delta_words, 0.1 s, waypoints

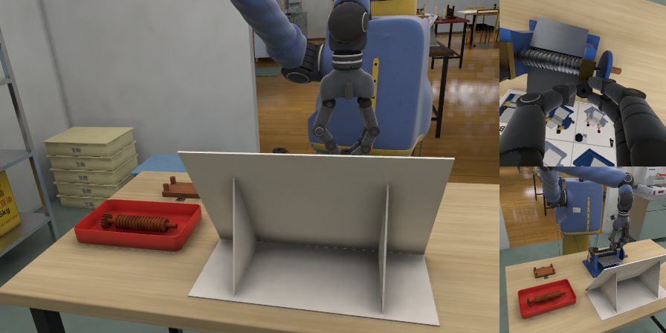R 189 322 854, 0 100 -1, 99 0 -10, 18, tips 0 -21 176, 15 18 177, -15 19 177. Camera 492, -3 38 93, 100 7 0

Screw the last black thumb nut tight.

R right 2 down 2 away 1 cw 35 close 14t500524489i500483493m500483493
